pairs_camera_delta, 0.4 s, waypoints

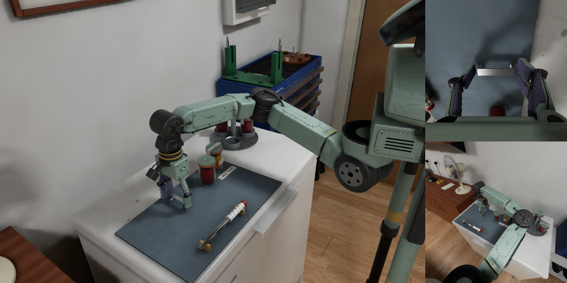R -107 168 974, 6 86 50, -75 -29 59, 77. Base. Camera 659, -6 -87 -50

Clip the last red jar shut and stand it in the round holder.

position x=+0 y=+3 z=+2 rotation rx=+0.0 ry=-0.1 rz=+0.1 grip=-24 | base forward=+0 left=+0 turn_left=+0.0
